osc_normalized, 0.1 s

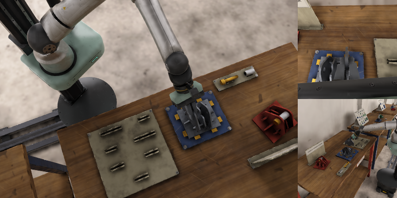R 662 143 156, 64 -24 -73, -36 -93 0, 6. Camera 693 -165 1045, -21 27 -94, 77 63 0

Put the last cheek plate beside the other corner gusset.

[0.019, 0.065, -0.018, -0.001, 0.001, -0.056, 1.00]
